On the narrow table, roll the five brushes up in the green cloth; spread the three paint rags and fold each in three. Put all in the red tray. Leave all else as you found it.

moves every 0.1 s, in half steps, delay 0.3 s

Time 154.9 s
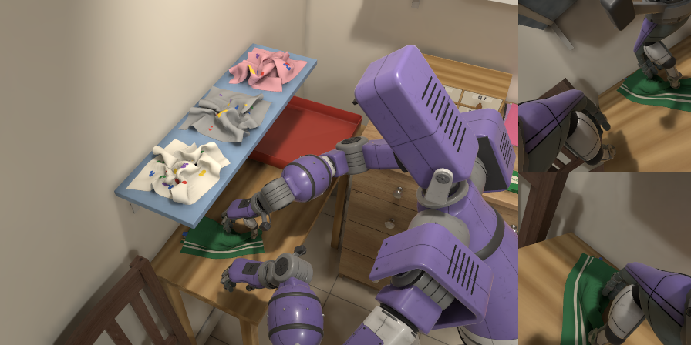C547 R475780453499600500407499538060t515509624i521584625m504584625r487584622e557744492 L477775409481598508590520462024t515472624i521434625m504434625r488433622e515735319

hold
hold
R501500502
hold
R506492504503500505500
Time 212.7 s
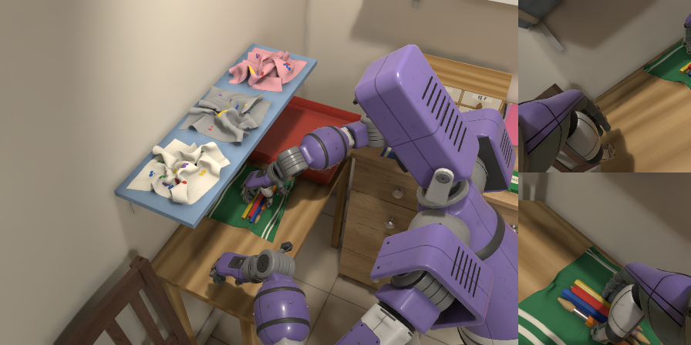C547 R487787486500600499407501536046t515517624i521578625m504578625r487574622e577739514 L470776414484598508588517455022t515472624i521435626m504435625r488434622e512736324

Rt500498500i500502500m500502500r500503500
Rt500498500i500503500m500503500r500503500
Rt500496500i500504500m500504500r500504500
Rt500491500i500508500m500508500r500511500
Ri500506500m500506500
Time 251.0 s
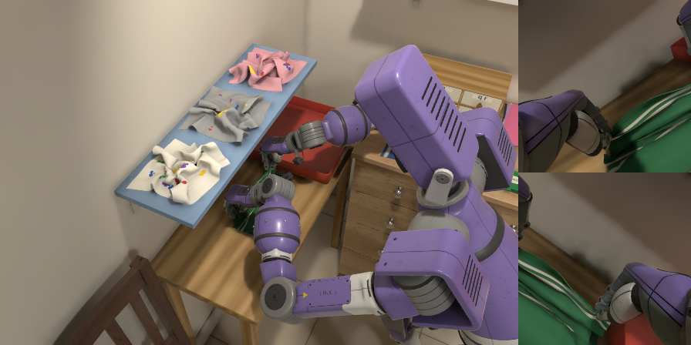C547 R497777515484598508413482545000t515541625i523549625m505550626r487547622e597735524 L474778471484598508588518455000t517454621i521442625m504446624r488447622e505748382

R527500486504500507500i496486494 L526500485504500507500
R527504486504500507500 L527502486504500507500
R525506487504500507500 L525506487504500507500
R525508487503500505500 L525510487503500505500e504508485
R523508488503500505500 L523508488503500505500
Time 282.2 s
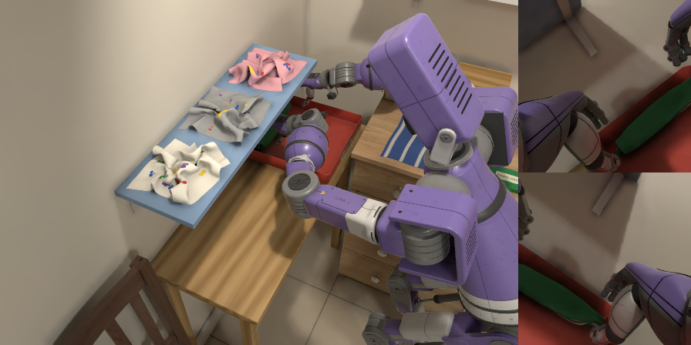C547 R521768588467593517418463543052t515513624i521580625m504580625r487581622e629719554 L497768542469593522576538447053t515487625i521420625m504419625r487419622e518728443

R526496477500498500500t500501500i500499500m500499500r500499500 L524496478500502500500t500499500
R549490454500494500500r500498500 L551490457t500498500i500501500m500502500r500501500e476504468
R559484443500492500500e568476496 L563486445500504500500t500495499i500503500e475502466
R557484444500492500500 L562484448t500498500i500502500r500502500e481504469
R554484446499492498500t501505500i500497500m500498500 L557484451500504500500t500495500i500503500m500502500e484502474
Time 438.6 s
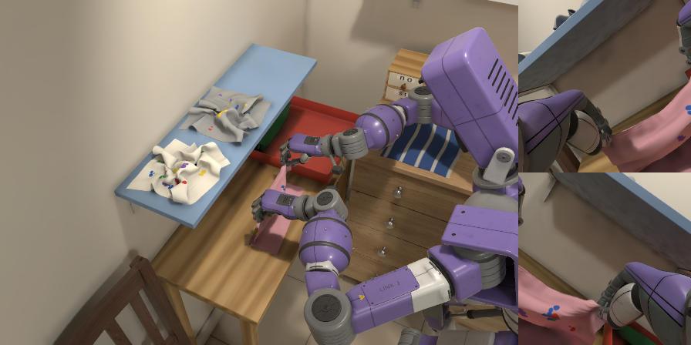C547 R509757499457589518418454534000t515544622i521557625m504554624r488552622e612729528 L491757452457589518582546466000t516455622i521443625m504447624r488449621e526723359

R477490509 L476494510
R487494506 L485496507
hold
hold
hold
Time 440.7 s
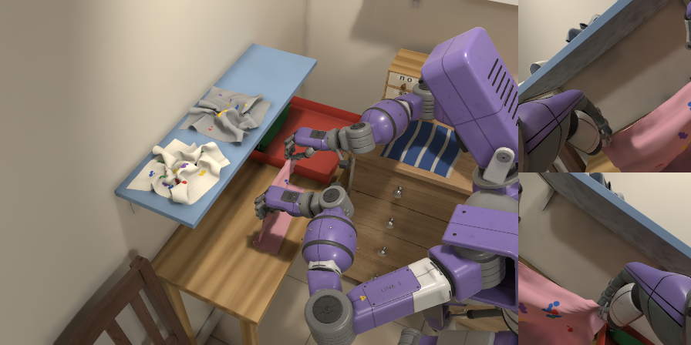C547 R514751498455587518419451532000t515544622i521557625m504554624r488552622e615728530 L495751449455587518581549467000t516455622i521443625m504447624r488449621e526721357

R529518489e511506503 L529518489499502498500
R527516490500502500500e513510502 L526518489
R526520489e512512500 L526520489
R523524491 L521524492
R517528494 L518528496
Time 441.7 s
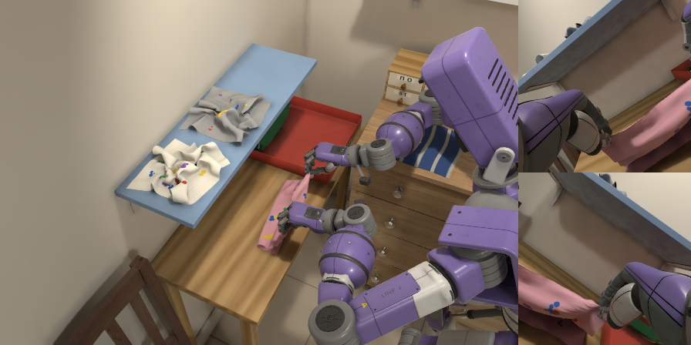C547 R528762493455587519420451534000t515544622i521557625m504554624r488552622e622734531 L509762444456588519581548466000t516454622i521443625m504447624r488449621e528727354

R494518501 L495518503
R493516504 L494516501
R492514502499500498500e494498499 L492514502499500498500
L494508501
R498502501 L498502501
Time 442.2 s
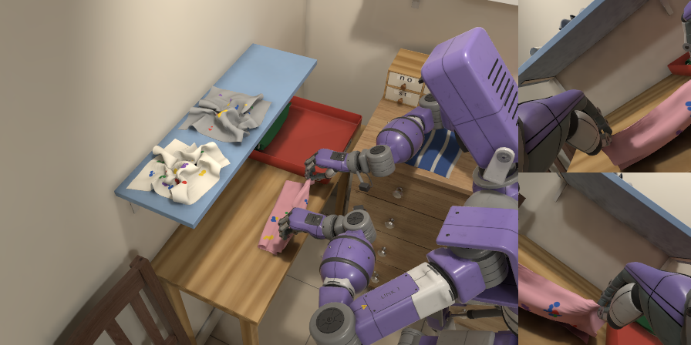C547 R528768493456588518419452534000t515544622i521557625m504554624r488552622e623737530 L509767444456588519581548466000t516455622i521443625m504447624r488449621e529729354

hold
hold
R496508500 L494504501
R490514504499500498500 L489506505
R489516505 L487506506499500498500
R489514505501500497500 L487506506
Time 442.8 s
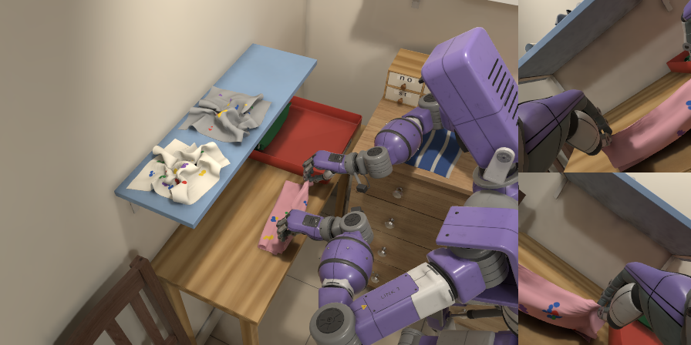C547 R527770493457588518419453535000t515544622i521557625m504554624r488552622e623737530 L508769444457588518581547465000t516455622i521443625m504447624r488449621e529730354

R486510504500500496500 L484504505500500496500
R483506506498498497500 L481504507e494490506
R479504508498498497500 L479504508498500497500
R479504511498498497500 L477504509497498495500
R479504508498498497500 L477504509
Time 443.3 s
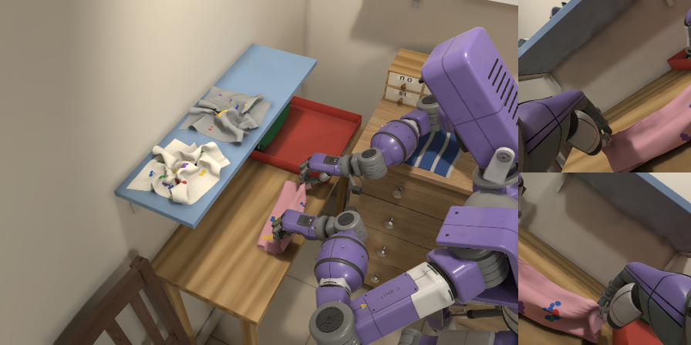C547 R524773494459589518418455535000t515544622i521557625m504554624r488552622e621738528 L505771446459589518582545465000t516455622i521443625m504447624r488449621e529730355

R481506507500498496500 L477504509500498496500
R481508507499500494500 L479508508498498492500
R481510507496500490500e482486497 L479512508496498490500i499514495
R483512506496498490500 L479514508496500490500
R484514508496498490500 L479514508496500490500
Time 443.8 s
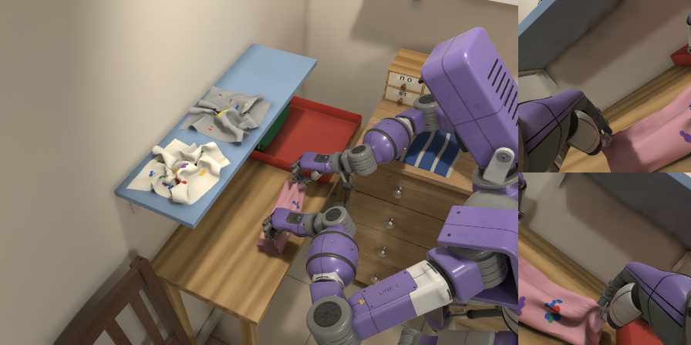C547 R519775497462591515415459534000t515544622i521557625m504554624r488552622e618737528 L499773448462591516585541466000t516455622i521443625m504447624r488449621e528728357

R484514508496498490500 L483516506496498490500
R484514505494498490500 L483518506496498490500t502488495m500502499
R488514503495500489500 L485518507495500489500
R489514505495500489500 L487516506495500489500
R490514504494500487500 L488516503495500489500t502487494i499513494
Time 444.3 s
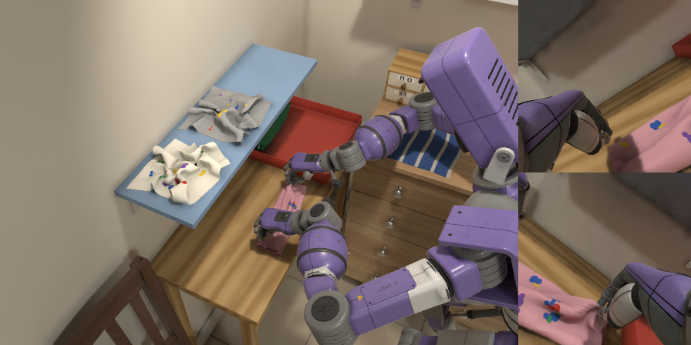C547 R514778499470595512412468534000t515544622i521557625m504554624r488552622e613734526 L493777450471595512588532465000t515452621i521445625m504448623r488449621e527728360

R491512505494500487500 L490516504494500487500m500503499
R490512504497500488500 L493516504494500487500t502491496i500512496m500502500
R492512502495500489500 L492516502495500489500t501500499i501506498m500499500
R497508502498500492500 Lt500506502i500502500m500497501
L498502501m500498501
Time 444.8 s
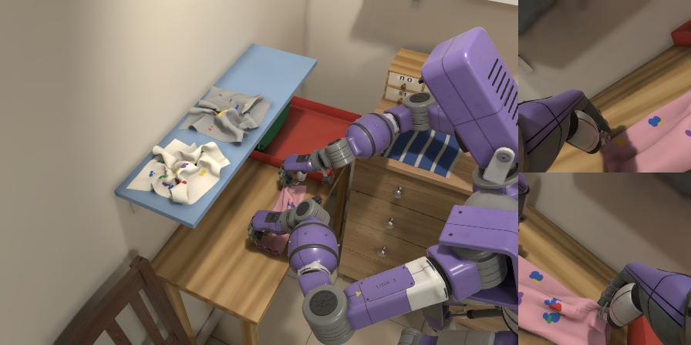C547 R512782499480598507409479535000t515544622i521557625m504554624r488552622e609733524 L490781451480598508591521465000t515451621i520444625m504448623r488449621e526728364

L501500502500500500500
Li500502499
Lt501497499i500504499m500501500
R496502500499500498500t502510496i499490497m500497499r500501500 L500498500499500498500t501499499i500502499m500500499r500498500e497490502
R492504502498500497500t500499500i500497499m500502500r500505500 L501496502498500497500t500504501i500498500m500498500r500495500
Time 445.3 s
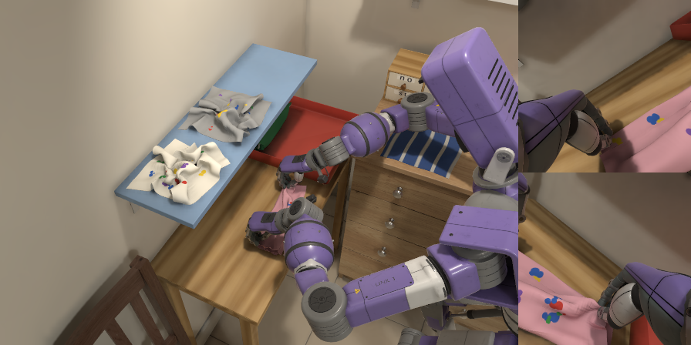C547 R511784500487599505408486536000t515544622i521557625m504554624r488552622e607732523 L489784452487599505592514464000t515457623i521445626m504446625r488449621e525728365

R491504505498500497500t500492502i500501500m500505501r500508500 L501496502500500496500t500511501i500493500m500493500r500491500
R493504507498500497500t500490502i500502500 L501496502500500496500t500508502i500496500m500496501r500494500
R493502504498500497500t500488502i500506501m500506501r500506500 L501498502498500497500t500508501i500494500m500494501r500492500
R493500504500500496500t500495501i500503500m500503500r500503500 L501498502498500497500t500504501i500497500m500497501r500496500
R492500502t500495500i500505500m500505500r500505500 L503498501498500497500t500506500i500494500m500494500r500494500
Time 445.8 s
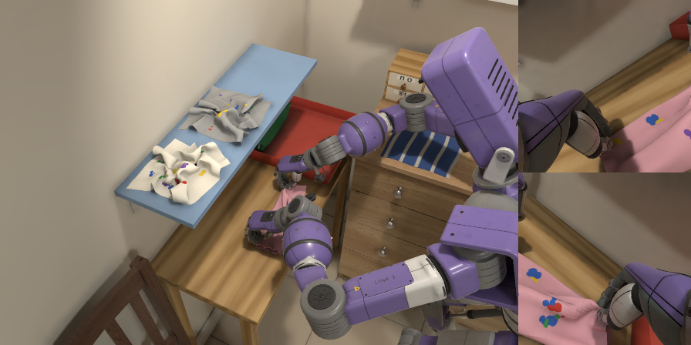C547 R509785500489599504407488536000t515541623i521557625m504557625r488556622e606732522 L490783452489599504593512464002t515461623i521444625m504444625r488444621e525727366

R491500505499500498500t500499500i500502500m500502500r500502500 L503498501498500497500t500502500i500498500m500498500r500499500
R493500504498500497500t500495500i500506500m500505500r500505500 L501500502500500496500t500505500i500495500m500495500r500495500
R493500504t500498500i500502500m500502500r500502500 L500500500t501502500i500498500m500498500r500498500
R493498504501500497500t500494500i500506500m500506500r500506500 L502500499499500498500t501506500i500494500m500494500r500494500
R493498504500500496500t500498500i500502500m500502500r500502500 L503498501498500497500t500502500i500498500m500498500r500498500
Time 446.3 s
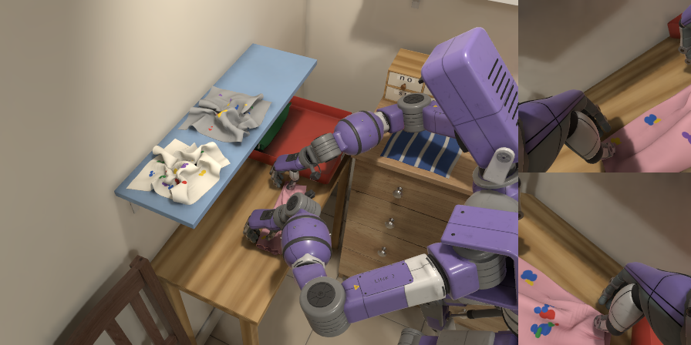C547 R507785502492600503407492536019t515530624i521563625m504564625r488564622e604731521 L490783452493600503593508464019t514470624i521436625m504436625r488436621e524726367

R495496503498500497500t500495500i500505500m500505500r500505500 L503498501498500497500t500506500i500495500m500494500r500494500
R498494504498500497500t500498500i500502500m500502500r500502500e494486501 L503500501498500497500t500502500i500498500m500498500r500498500
R500490504498500497500t500496500i500504500m500504500r500504500 L501500502500500496500t500506500i500494500m500495500r500495500
R500488504500500496500i500502500m500502500r500502500 L501498502499500494500t500502500i500498500m500499500r500499500
R500488504500500496500t500496500i500503500m500503500r500503500 Lt500506500i500495500m500495500r500495500
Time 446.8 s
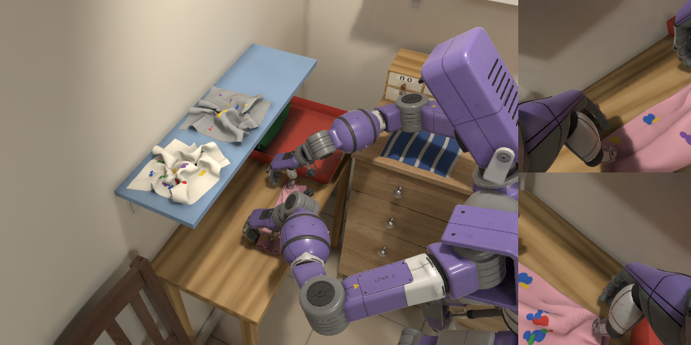C547 R506784503496600501407496536031t515524624i521570625m504570625r488571622e602730520 L491782452496600501593505464032t515477624i521430625m504429625r488429621e524726367

R500490504497500495500 L503498501498500497500m500496500
R500494504
L500500500
hold
hold
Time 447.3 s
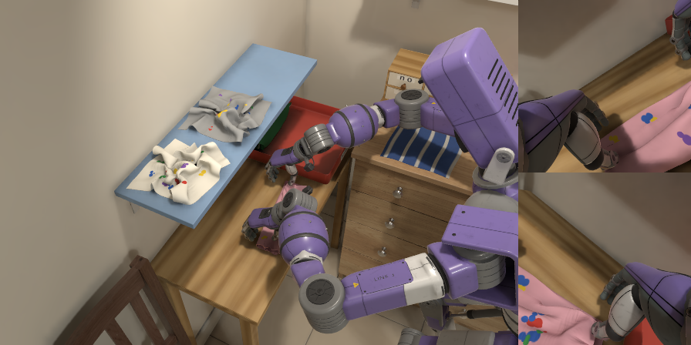C547 R506782504500600500407500536040t515520624i521574625m504574625r487574622e600727520 L492782453500600500593500464045t515483624i521423625m504423626r488423621e524725368

R503504493500500496500t500501500i500499500m500499500 L498506501498500497500t500501500i500499500m500499500r500499500
R507510484498502492500r500499500 L498510501498502492500t500502500i500498500m500498500r500498500
R506512482498502492500 L499512503496502490500
R506512487498502492500m500499500 L498512501498502492500
R505512492 L498510501
R503512498 L500510500
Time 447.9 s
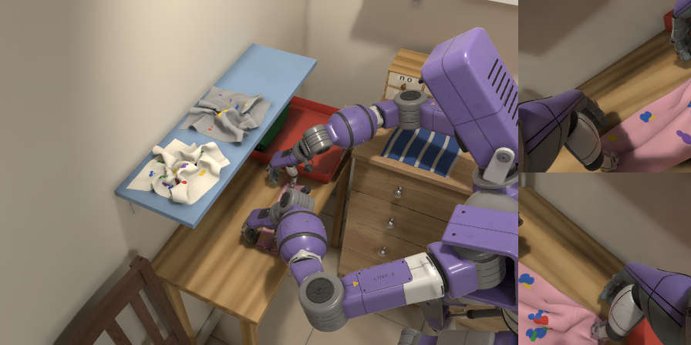C547 R507783502504600498407504537038t515520624i521573625m504574625r488574622e600727520 L492784453504600498593496463048t515485624i521422625m504422626r488421621e524725369

R502512499 L500510500
R500512500 L500510500
R500512500 L500508500
R502512499 L500508500
hold
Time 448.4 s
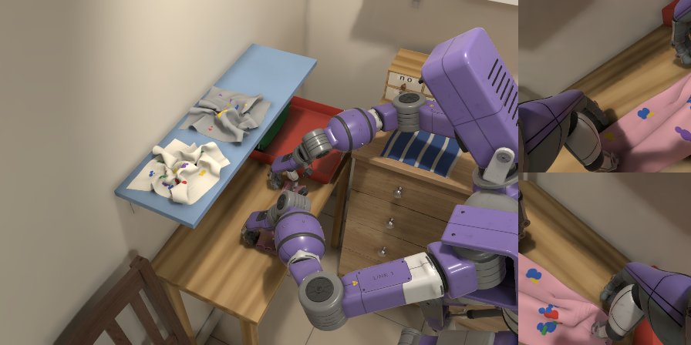C547 R508786500506600498407507537038t515520624i521573625m504573625r488574622e599728518 L492787453506600498592493462049t515485624i521421625m504421626r488421621e524726370

R500502500
hold
L502504499499500498500
hold
Li499500500
Rt500502500i500498500m500498500r500498500 Lt500497500i500503500m500503500r500502500
Rt501507499i500496500r500494500 L502504499t501492500i500504500m500502500r500506500
R502500499t501515497i500492499m500496499r500494500 L504504500t501484498i500508499m500504499
R503500498t502523494i500487497m500493498r500495500 L506502499t502477495i500513498m500507499r500505500
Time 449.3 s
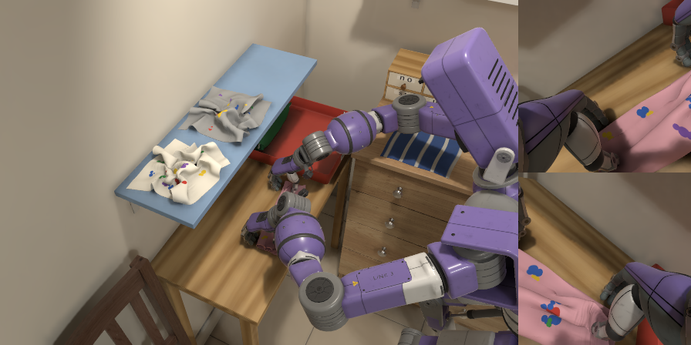C547 R508788500506600498407507537038t515520624i521573625m504573625r488574622e599729518 L492787453506600498592493462049t515485624i521421625m504421625r488421621e524727370

R503500498t502525492i499485496m500491498r500496500 L505502497t501479494i499514497m500509498r500504500
R503500498i499489497m500492498r500496500 L505500497t501483494i499512497m501509498r500506500
Rt501508497m500494499r500495500 L505500497t501489497i500509499m501508499r500506500
R503500501t501505499i500494499m500497500r500495500 L503500498t500497500i500504500r500505500
R504500500t500503500r500496500 L503500498i500504500m500503500r500505500
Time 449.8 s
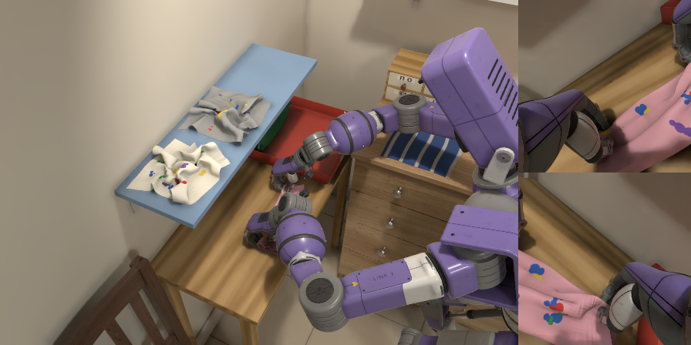C547 R509788500506600498407507537004t517543619i521559623m504565624r488566622e599729518 L493788452506600497592493462015t517462620i521435623m504429624r488428621e524727370

Rt500502500m500498500r500496500 L503500498t500501502m500502501r500505500
R503500498t500502500i500495499m500498500r500497500 L503500498t500500501m500502501r500504500
R503502498t500501500r500497500 L504500500t500498500i500504499m500503500r500504500
R503502498t500504499i500494499m500498500 L506500499t500495498i500505499m500504499r500503500
R503500498t501511496i500490497m500496499 L506500499t501491497i500508498m500504499
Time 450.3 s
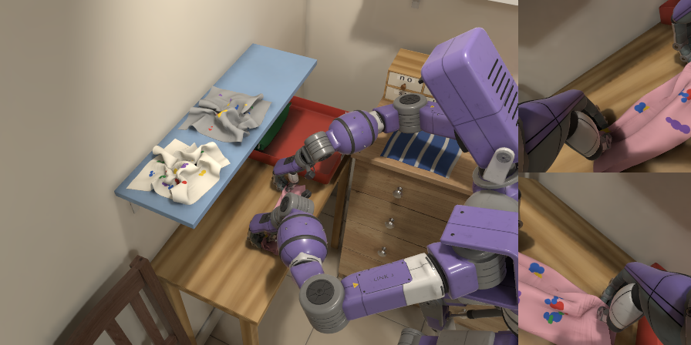C547 R510788500506600498407507537001t516544620i520559624m504560623r488559622e600730519 L494788452507600497592493462002t517456620i520440623m505437623r488437622e524727369

Rt501514494i500489496m500495498r500499500 L503500498t501488495i500510497m500505499r500502500
R503500501t502517493i499487495m500494498r500498500 L503500498t502486494i500511496m500505498
R504500500t501517492i499486495 L503500498t502485493i499512496m500506498r500502500
R503500498m501494498 L504500500t501485493
R503500498t502518492i500485494m501494498r500499500 L506500499t501484493i499513495r500502500
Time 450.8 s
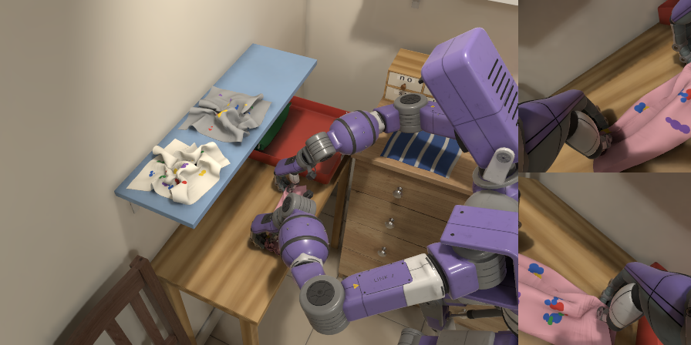C547 R510788499506600498407507537000t517543621i521558625m504558624r488556622e600730519 L495788451507600497592493462000t516456620i521441624m505441624r488442622e524727368

Ri499484494r500499500 Li500514495m500505498
R502502499m500493498r500498500 L503500498m500506498
R502502499t501519491m500493497 Lt502483492r500501500
Ri500483493m500493497 Li498515494r500501500
Rt502520491r500499500 Lr500501500
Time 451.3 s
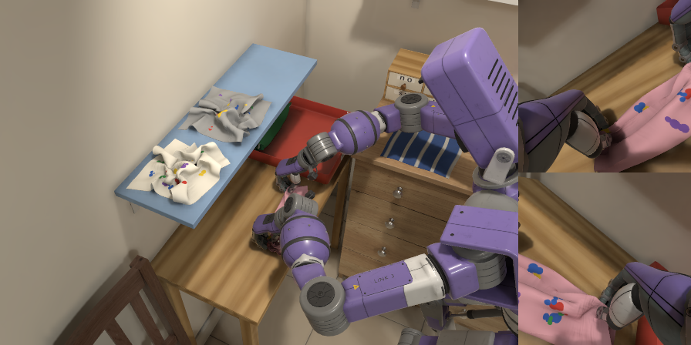C547 R511788499506600498407507537000t517544622i521558625m504557624r488554622e601730520 L496788451506600497592493462000t516455621i521441625m504442624r488444622e525727368

Lm500505498r500501500
R500500500
Rm501493497r500499500
Li500516494
Lm501505498
Rt501520490 Lt502483492
hold
R500498500 Lm501506498r500501500
R502492499500500504500 L502494499502500503500t502482492
R503484498502500508500 L502484499502500508500e499490494
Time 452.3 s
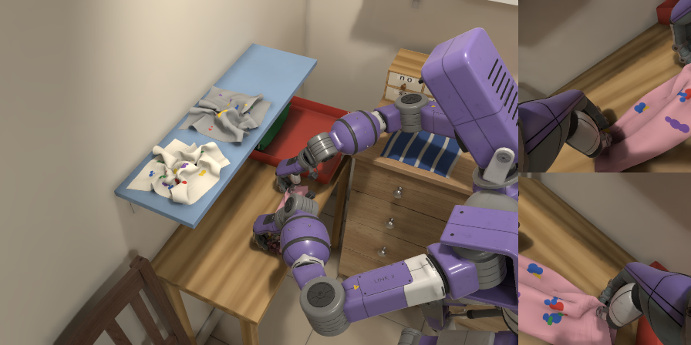C547 R512788499506600498407507537000t518544622i522558625m505555625r488551622e601730520 L496788451507600497592493462000t516455621i522441625m504444624r488446622e525727368

R504482500502500508500 L502480499504500510500i498516494
R503480498502500508500 L502480499504500510500i498517494m500507497r500501500
R503480498502500508500 L502482499502500508500t502482491
R503482498504500507500 L500482500502500508500t502481491
R504488500503500505500 L501488502i499517493
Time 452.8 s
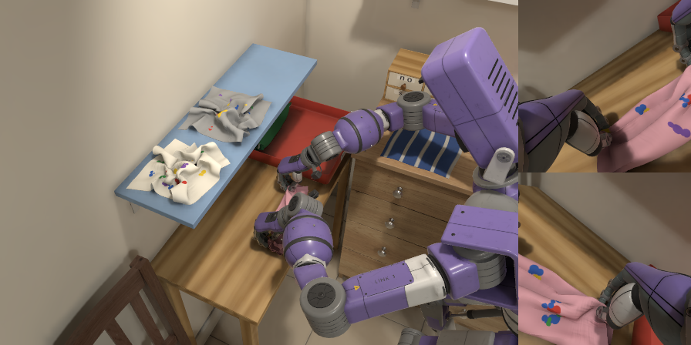C547 R512785499501600499407501537000t518544622i522558625m505555625r488551622e603730521 L497784451501600500593499462000t516455621i521441625m505443625r488447622e524726366

Re502492503
Li499518493m500507497
hold
Lr500501500
Lm501507497
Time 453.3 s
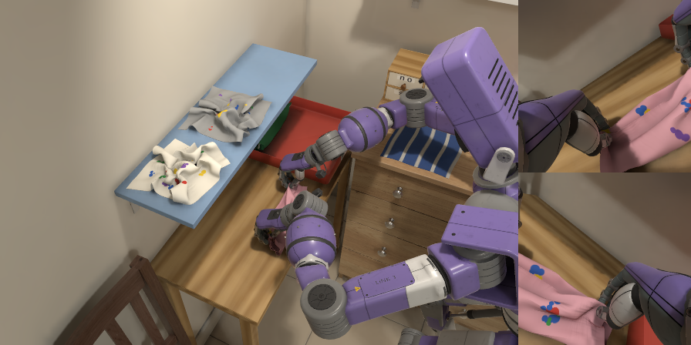C547 R513781498496600501407496537000t518544622i522558625m505556625r488551622e605729523 L497781451496600501593504462000t516455622i521441626m504444625r488448622e525725365

R502490499499502498500 L502490499t502480490
R509472499498504497500 L504472500501504497500
R515458498498504497500 L506460501500506496500
R516456499500504496500 L506458501497504495500
R517464501500504496500 L508464505498504497500
R518468506499504498500 L509468511499504498500
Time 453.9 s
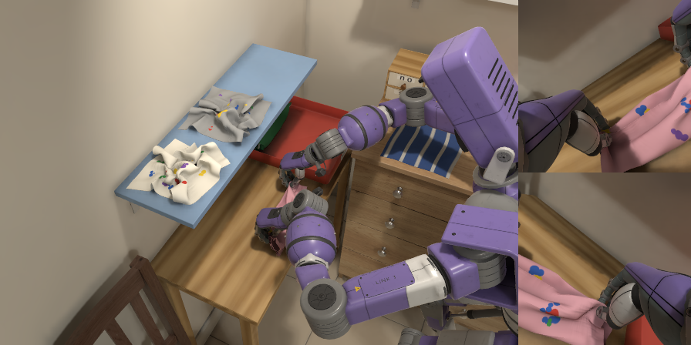C547 R513780498497600501408497538000t518544622i522558625m505556625r488551622e605727524 L497780451497600501592503462000t516455622i521441626m504444625r488449622e524724365

R520472509500504500500 L510472513499504498500
R520474514500506500500 L512472516500504500500
R521476515 L515474517500504500500e494484513
R519476516500504500500e517482516 L515478517500506500500
R515482512 L511484514
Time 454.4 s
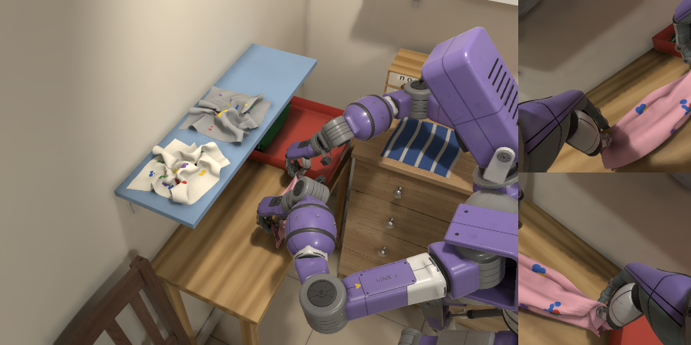C547 R519769499500600500409500542000t518544622i522558625m505556625r488551622e607723527 L499769453500600500590500457000t516455622i521441626m504444625r488449622e523720366

R508492505499502498500 L504492507
hold
hold
hold
hold
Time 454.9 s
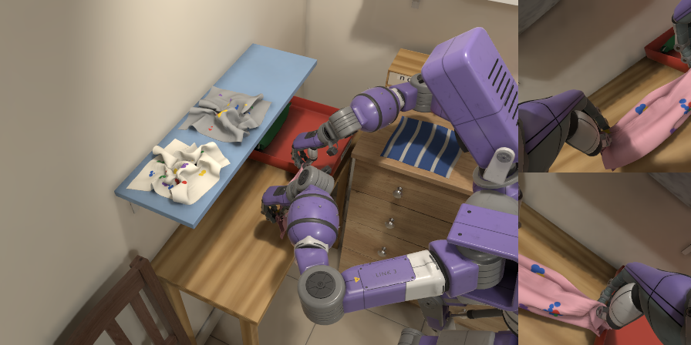C547 R523764502500600500411500545000t518544622i522558625m505556625r488551622e611720530 L503764456500600500589500454000t516455622i521441626m504444625r488449622e522718369

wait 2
R504490507501500502500 L506490506
R511480514 L513478513501500502500
R516476518501500502500 L516474518
R518480522501500502500 L516480523501500502500
R522488536 L520488537501500502500
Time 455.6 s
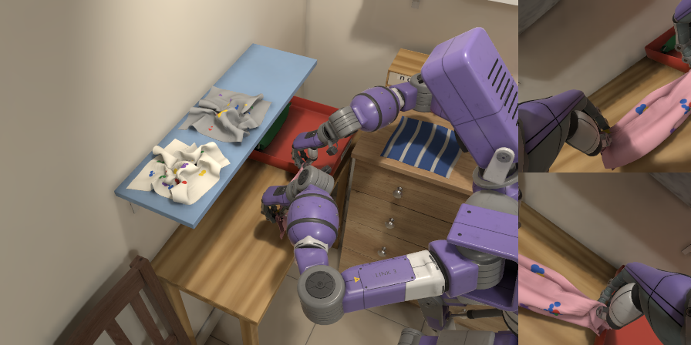C547 R523763503500600500411500545000t518544622i522558625m505556625r488551622e611719530 L503763457500600500589500455000t516455622i521441626m504444625r488449622e522717369

R526494550 L526496550
R532498560 L532498560e497498560
R535500565501500502500 L535498565e501496570
R535500568 L536498567e505500572
R537498571 L537498571501500502500e509502576
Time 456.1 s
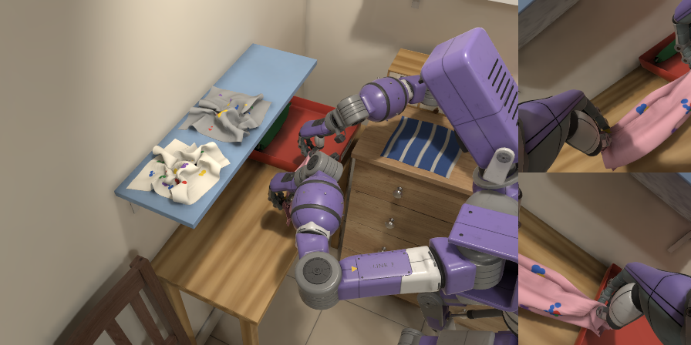C547 R529759511498600501411498545000t518544622i522558625m505556625r488551622e619718534 L508759465498600501589502454000t516455622i521441626m504444625r488449622e521717378

R540498576 L539498575e514500580
R540498576 L540498576e519498580
R540500576 L541500578e524500581
R540498576 L540500576e528500577
R540498576501500502500 L541500574501500502500e532498574
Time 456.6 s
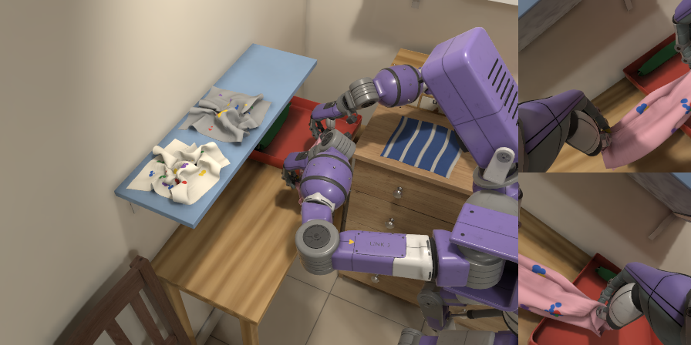C547 R539758530498600501411497545000t518544622i522558625m505556625r488551622e635716539 L518758484498600501589502454000t516455622i521441626m504444625r488449622e523716399

R537500571 L538498570e535498568
R535500568 L536498567e538496566
R533500564 L533502564e539496560
R528510558 L528510558e537494552
R524520551 L524518551e534496545
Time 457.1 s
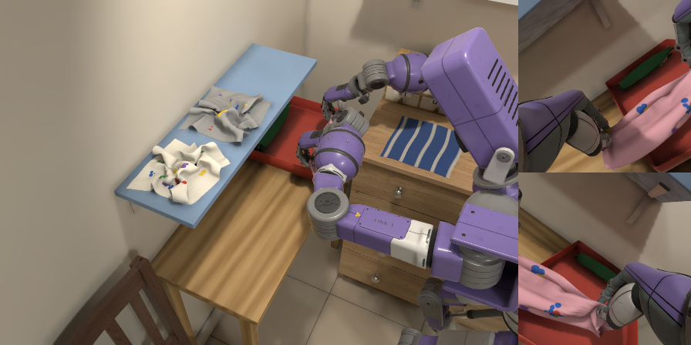C547 R549758549497600501411497545000t518544622i522558625m505556625r488551622e648714541 L528758503497600501589503454000t516455622i521441626m504444625r488449622e531716420

R519526542 L519526542e532504537
R515530536 L515530536
R505538523 L505536523
R494542513 L494542513
R488542507501500497500 L488544507499500498500
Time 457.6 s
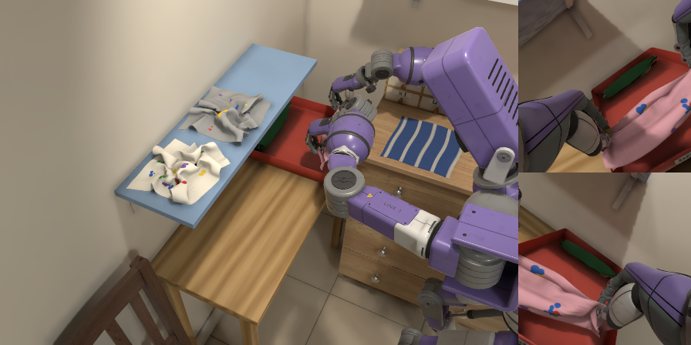C547 R557762566497600501411497545000t518544622i522558625m505556625r488551622e654714541 L537762520497600501589503454000t516455622i521441626m504444625r488449622e542715434

R487540506 L487540506
R487536506499502498500 L487534506501500497500
R485528507 L487528506
R485524507 L485526507
R486524508499500498500e480502498 L485524507499500498500
